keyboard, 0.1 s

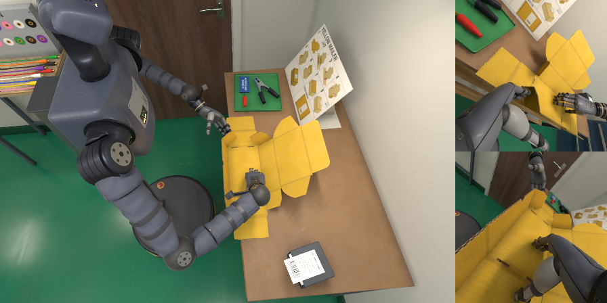R 54 1036 436, 1 100 2, -7 -2 100, 96, tips 15 -10 123, 21 106 124, 4 106 125, -13 106 122, -28 104 102. L -75 967 672, 21 23 -95, -80 -53 -30, 96, tips 15 12 123, 20 -105 124, 4 -107 125, -12 -107 122, -28 -103 103. Base. Camera 1901, -3 86 51, 100 4 0

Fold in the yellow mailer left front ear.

L> d7 r3 s11 e1 j1
